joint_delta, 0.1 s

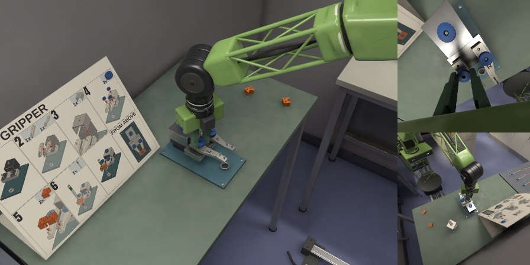R joints -3 54 65 0 61 -140, 1066 53 90, 0 0 -100, -60 -80 0, 25. Torso joints 623. Base. Camera 821 670 844, 26 -63 -73, -93 -36 -1

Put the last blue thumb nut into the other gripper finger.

R500502502500496500475 B500500500
